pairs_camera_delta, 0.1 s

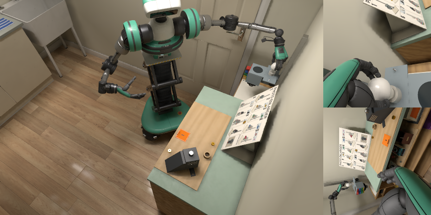R -138 -132 1294, 85 -51 13, 49 86 16, 96, tips 15 -12 123, 21 106 124, 4 106 125, -13 107 122, -28 104 102. L 800 -293 1472, 15 63 76, -1 -77 64, 50, tips 19 -14 124, 24 -79 125, 6 -79 124, -10 -43 56, -22 -42 51. Base. Camera 2064, -4 -59 -81

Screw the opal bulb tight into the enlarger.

R: position x=+1 y=+1 z=+0 rotation rx=+0.1 ry=+0.0 rz=+0.0 thumb thumb_x=+0 thumb_y=+0 thumb_z=+0 index index_x=+0 index_y=+0 index_z=+0 | L: position x=+1 y=+1 z=-3 rotation rx=-0.2 ry=-0.3 rz=-0.1 grip=+2 thumb thumb_x=+0 thumb_y=+1 thumb_z=+0 index index_x=+0 index_y=-2 index_z=+0 middle middle_x=+0 middle_y=-1 middle_z=+0 ring ring_x=+0 ring_y=+0 ring_z=+0 little little_x=+0 little_y=+0 little_z=+0 | base forward=+0 left=+0 turn_left=+0.0
